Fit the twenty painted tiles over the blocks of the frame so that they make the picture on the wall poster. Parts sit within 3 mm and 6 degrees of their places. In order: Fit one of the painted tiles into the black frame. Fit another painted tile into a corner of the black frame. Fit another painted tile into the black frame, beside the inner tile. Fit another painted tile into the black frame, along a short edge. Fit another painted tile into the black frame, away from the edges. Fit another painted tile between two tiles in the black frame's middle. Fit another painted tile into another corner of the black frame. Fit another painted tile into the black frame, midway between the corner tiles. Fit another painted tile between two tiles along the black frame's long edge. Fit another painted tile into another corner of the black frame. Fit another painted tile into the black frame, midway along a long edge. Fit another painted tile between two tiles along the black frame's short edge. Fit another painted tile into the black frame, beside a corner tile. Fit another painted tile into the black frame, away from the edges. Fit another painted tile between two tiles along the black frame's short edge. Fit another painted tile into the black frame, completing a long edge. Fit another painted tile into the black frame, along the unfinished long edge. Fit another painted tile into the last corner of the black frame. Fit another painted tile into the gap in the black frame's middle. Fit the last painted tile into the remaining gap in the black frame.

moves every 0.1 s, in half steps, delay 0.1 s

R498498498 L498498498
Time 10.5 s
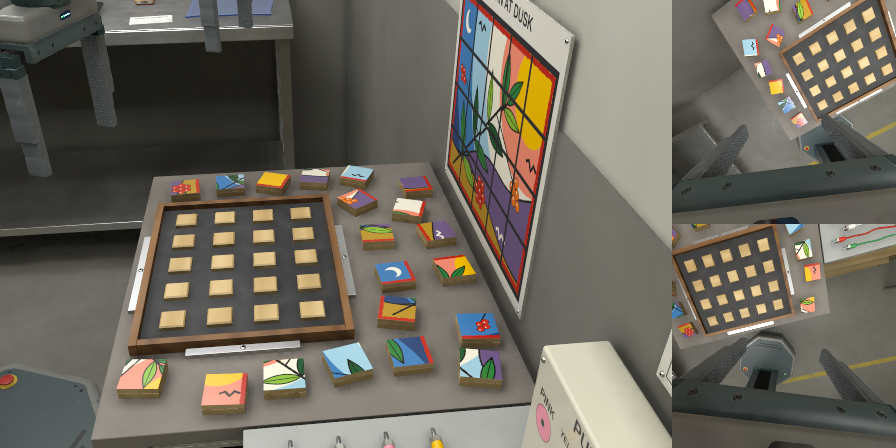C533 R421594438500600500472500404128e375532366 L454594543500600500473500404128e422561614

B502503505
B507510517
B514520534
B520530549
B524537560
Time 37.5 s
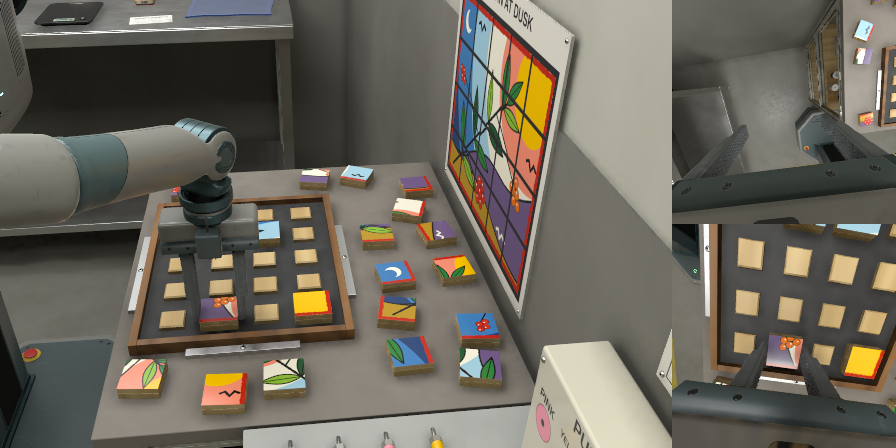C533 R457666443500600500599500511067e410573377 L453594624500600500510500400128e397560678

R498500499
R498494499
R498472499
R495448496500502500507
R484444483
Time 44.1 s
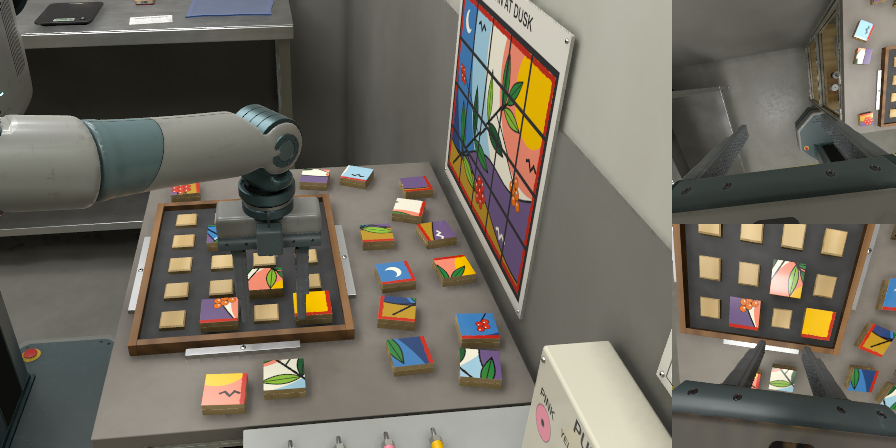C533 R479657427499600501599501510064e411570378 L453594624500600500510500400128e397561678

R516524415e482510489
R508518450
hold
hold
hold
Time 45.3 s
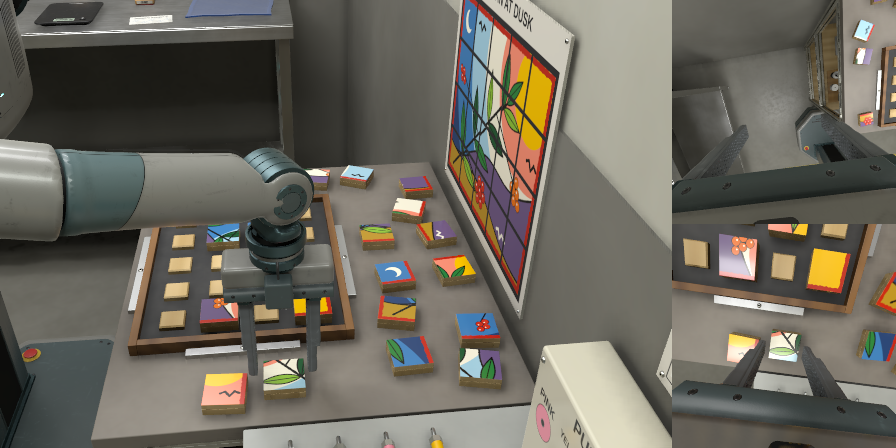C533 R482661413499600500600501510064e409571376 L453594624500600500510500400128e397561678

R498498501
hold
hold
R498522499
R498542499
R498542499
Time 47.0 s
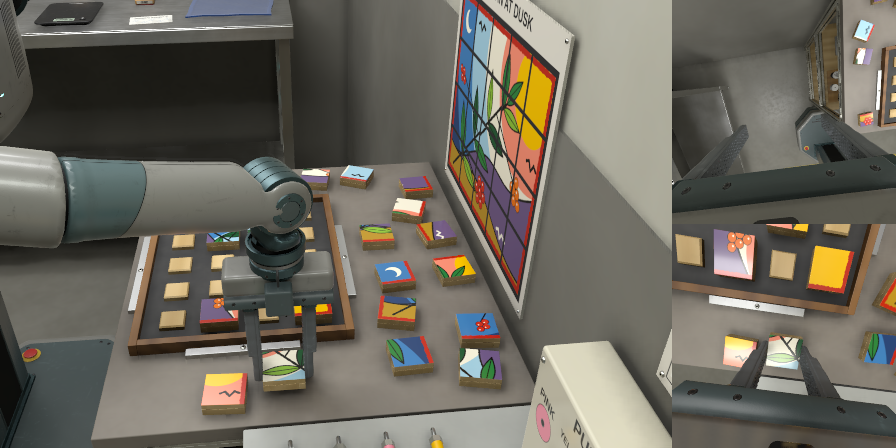C533 R482661413500600500599500512053e408572376 L453594624500600500510500400128e397561678

R487470552499428502500e521484514
R486472569499404502500
R485480581500392500500
R484488583500388500500
R482496584500386500500e537494525
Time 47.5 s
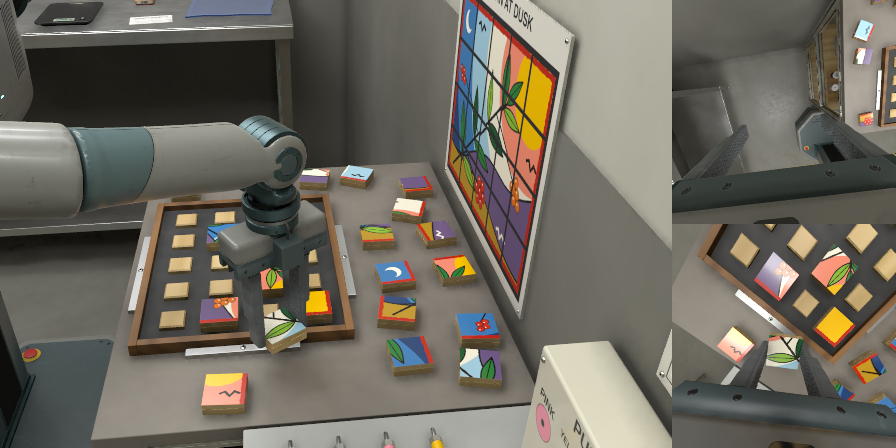C533 R480657426500600500575500566053e411569378 L453594624500600500510500400128e397561678

R482498584500386500500e540494528
R482498584502386501500e541494531
R482498584502386501500e541492532
R482498584502386501500
R483498582500386500500
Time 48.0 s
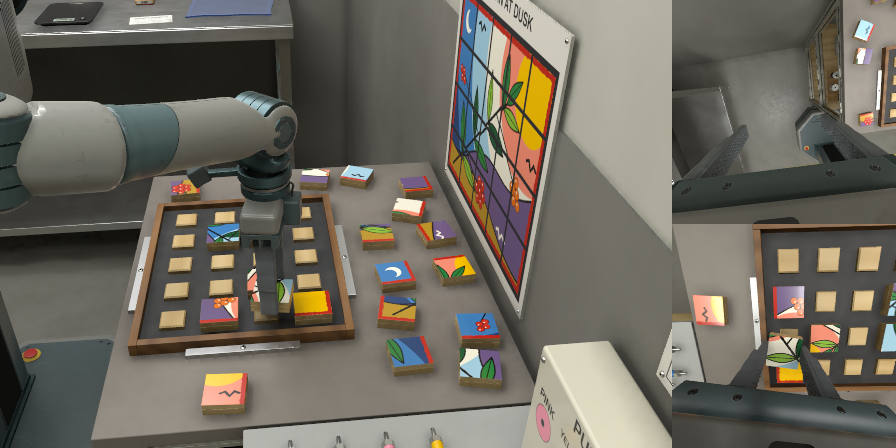C533 R476657446500600500489500599053e421567385 L453594624500600500510500400128e397561678

R483498582500386500500
R483498582500386500500
R482498584502384501500e546494544
R483498582502384501500e546490549
R483504582500386500500
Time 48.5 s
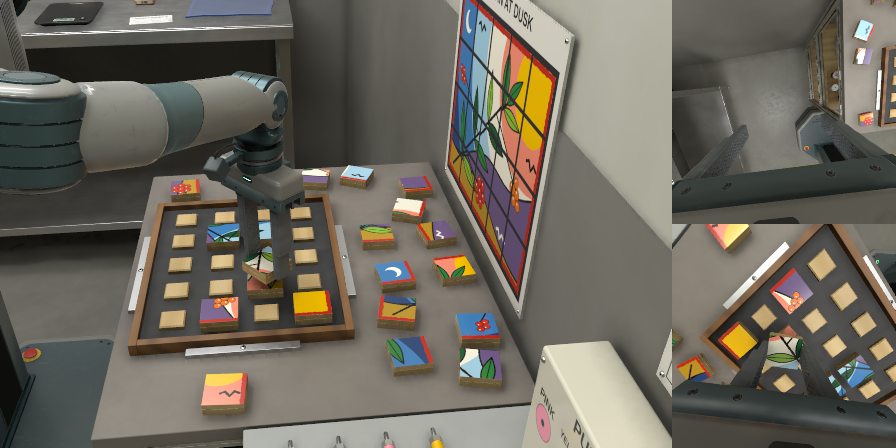C533 R473657464500600500416500555053e430566394 L453594624500600500510500400128e397561678

R483510580500390500500
R486514569500406500500
R489516553502426501500
R491512531502456501500
hold
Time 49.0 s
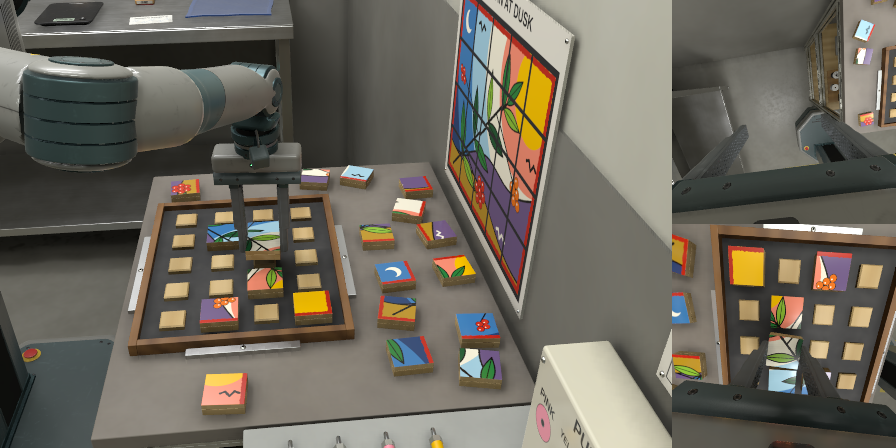C533 R470660478500600500400500492053e438568403 L453594624500600500510500400128e397561678

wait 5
R499498498
hold
hold
hold
R498512499
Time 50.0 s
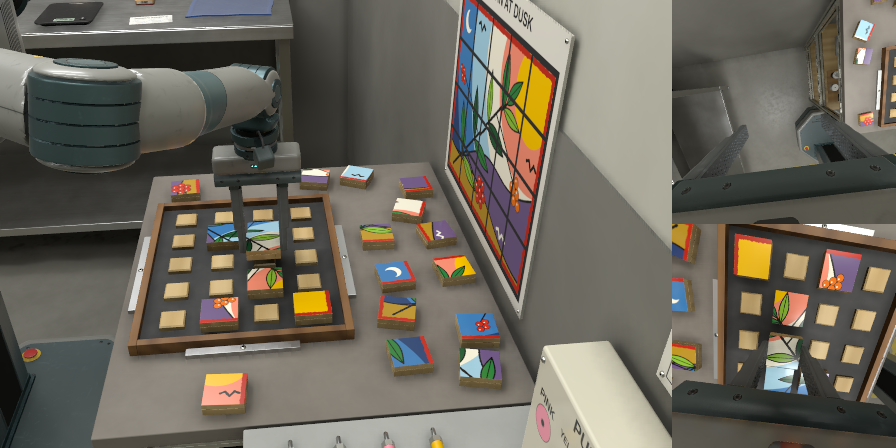C533 R470660479500600500401500490053e438568403 L453594624500600500510500400128e397561678

R498526499
R498532499
R498526499
R498516499
R498508499500498500514e505502506
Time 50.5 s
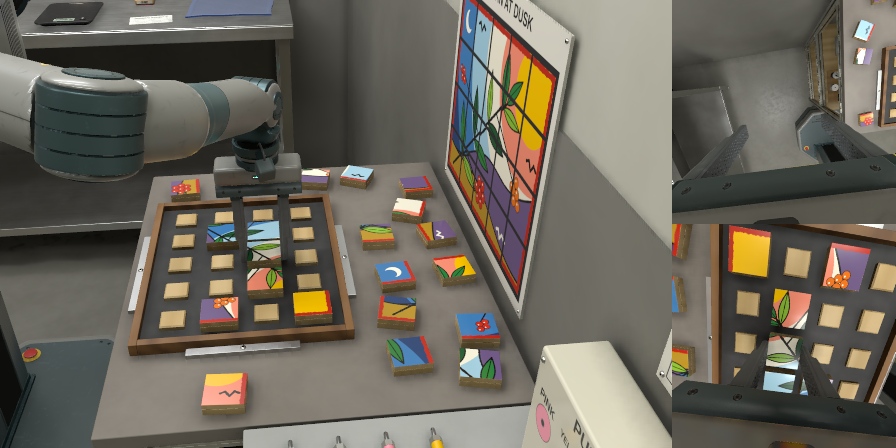C533 R470665479500600500401500490053e439571404 L453594624500600500510500400128e397561678

R498502499500498500504e505496506
R498496499
R498472499
R502450499500500500507
R523444494
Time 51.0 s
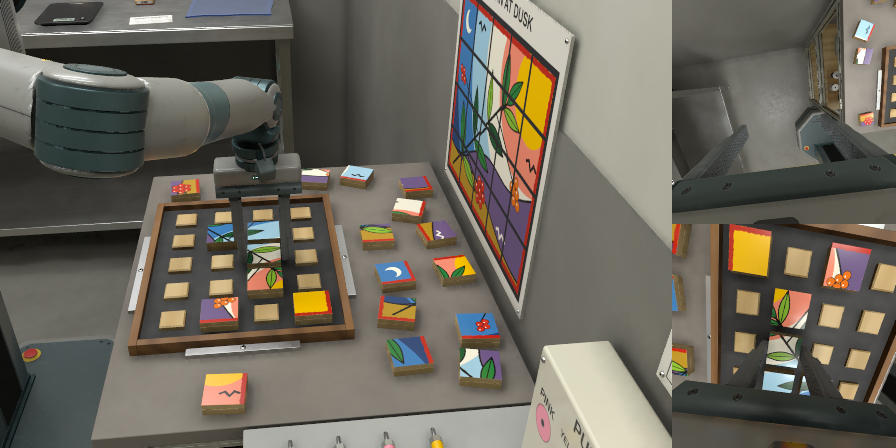C533 R471662479500600500401500489062e439569404 L453594624500600500510500400128e396560678

R549458489500498500500
R593476481500496500500
R626490476500494500500
R646496471500494500500e535506552
R651500468499494498500
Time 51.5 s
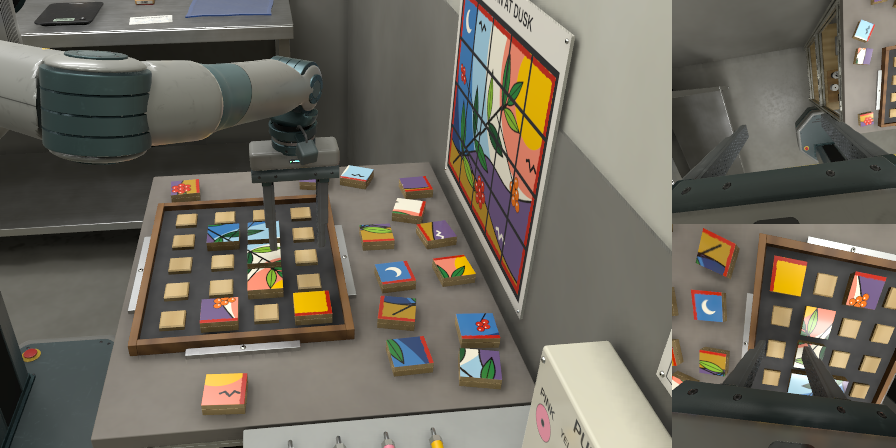C533 R491657475499600500401499486064e442567408 L453594624500600500510500401128e396560678

R651504468499494498500
R646512471499494498500
R622520475
R591526480499496496500
R553520488
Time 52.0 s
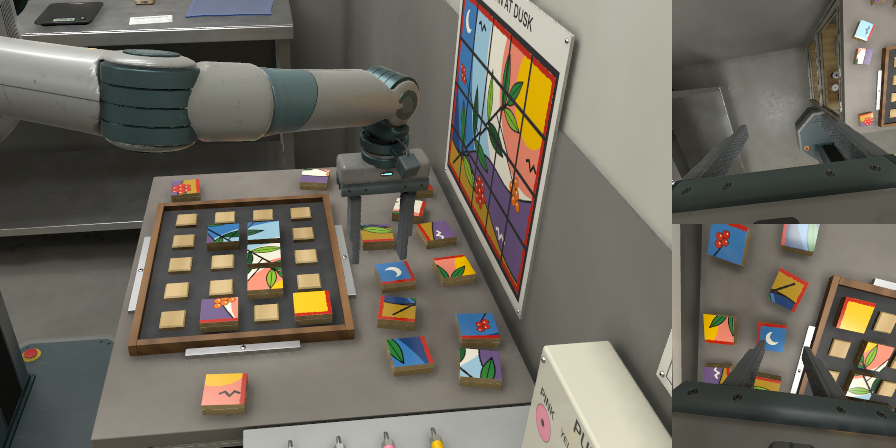C533 R520660469499600500402499482064e451573423 L453594624500600500510500400128e397561678

R523510494
hold
hold
R499498498
R499502498500500500500
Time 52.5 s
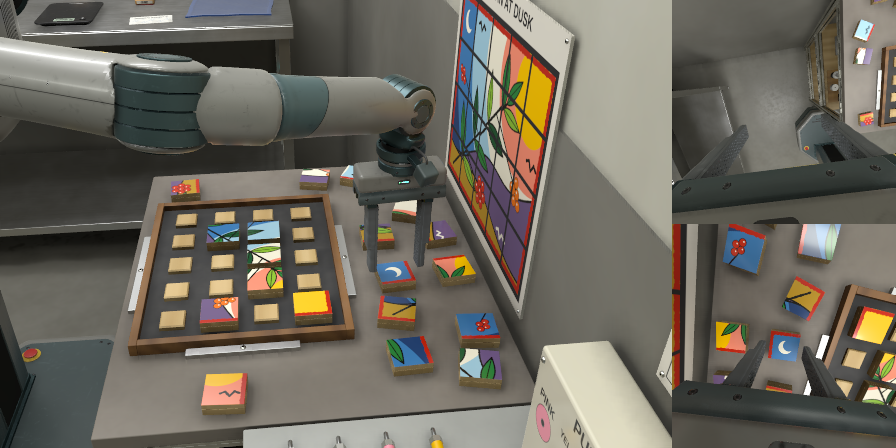C533 R523661468500600500402500482064e451574425 L452594624500600500510500400128e396561678

R499522498
R499542498
R499540498
R498524499500500500482
hold
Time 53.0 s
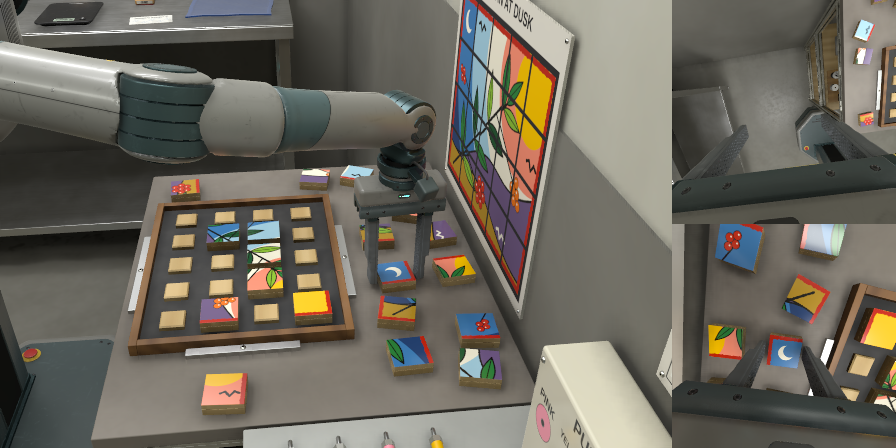C533 R523668468500600500402500482059e452578426 L453594624500600500510500400128e396561678

hold
R496500499
R498496499
R498472499
R496448501500498500504
R483440516500484500500
